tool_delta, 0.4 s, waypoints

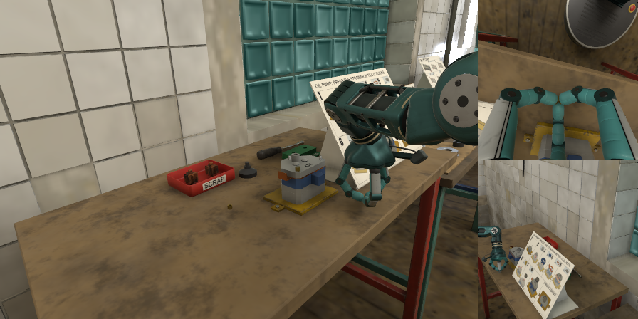R 258 333 583, -1 100 0, -90 0 -43, 5, tips 0 -11 135, 10 5 136, -10 6 136. Base. Camera 346, -3 34 94, 100 8 0

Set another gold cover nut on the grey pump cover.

R470510424500500495495t500505496i491495493m509495493 B500500500
